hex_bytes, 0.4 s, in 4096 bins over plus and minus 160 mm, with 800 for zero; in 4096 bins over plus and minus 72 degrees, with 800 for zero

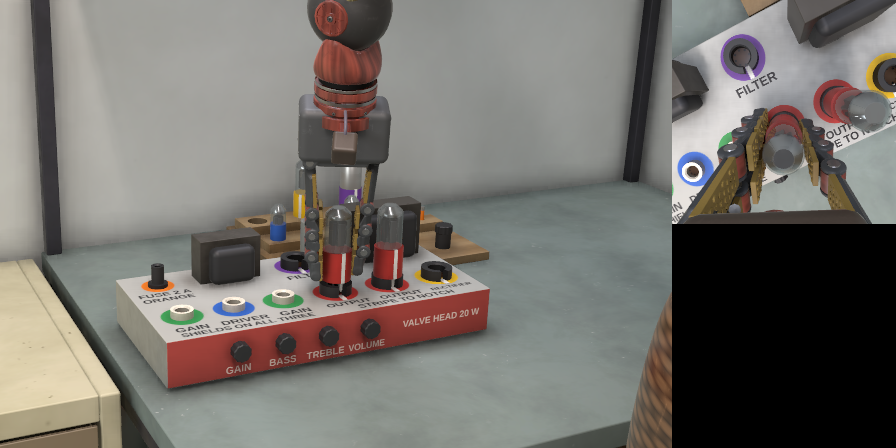R 14 407 1116, -1 98 18, 100 0 5, 31. Base. Camera 505, 1 32 95, 100 -3 0

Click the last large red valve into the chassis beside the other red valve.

7C481B8A4800800800D56800800800
